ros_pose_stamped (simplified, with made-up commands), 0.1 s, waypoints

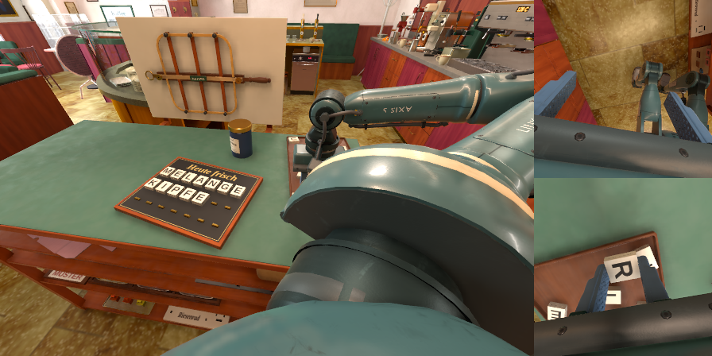R 197 -442 58, -1 0 -100, 87 49 0, 37. L 309 350 190, 0 0 -100, 0 -100 0, 110. Base. Head -55 40. Camera 78 -69 412, 44 -63 -64, -82 -57 0
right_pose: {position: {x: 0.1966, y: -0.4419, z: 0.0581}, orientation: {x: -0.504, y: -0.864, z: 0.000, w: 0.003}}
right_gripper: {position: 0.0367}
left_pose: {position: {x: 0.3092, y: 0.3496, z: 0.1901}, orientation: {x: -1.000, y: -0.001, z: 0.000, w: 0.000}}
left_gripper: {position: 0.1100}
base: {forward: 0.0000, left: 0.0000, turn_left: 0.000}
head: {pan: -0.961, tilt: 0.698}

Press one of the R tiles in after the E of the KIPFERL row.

right_pose: {position: {x: 0.2558, y: -0.3982, z: 0.0620}, orientation: {x: -0.711, y: -0.703, z: 0.000, w: 0.004}}
right_gripper: {position: 0.0267}
left_pose: {position: {x: 0.3094, y: 0.3494, z: 0.1909}, orientation: {x: -1.000, y: -0.001, z: 0.000, w: 0.000}}
base: {forward: -0.0003, left: 0.0000, turn_left: 0.000}
head: {pan: -0.955, tilt: 0.698}
